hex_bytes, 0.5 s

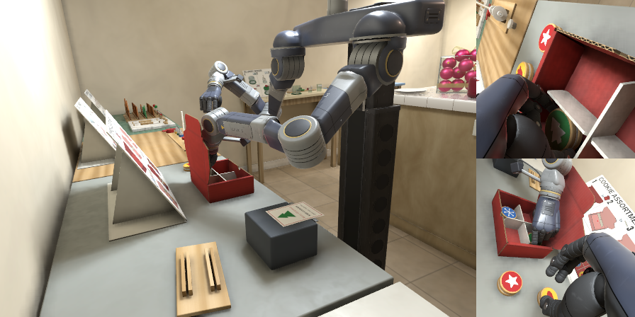R -105 218 1223, -4 98 -22, -20 -22 -95, 24, tips 15 27 124, 23 66 126, 6 66 126, -10 41 66, -21 39 59. L -138 369 987, -34 94 -8, 9 -5 -99, 32, tips 15 -14 124, 15 -77 125, 6 -45 63, -10 -42 56, -22 -42 51. Base. Camera 397, -2 30 95, 100 6 0

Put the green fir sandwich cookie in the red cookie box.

800800800800800800BFB8008008008008008008008008008008008008008008008107FB83A800800800D298028278017FE7D8806800800800800800800800800800800800800
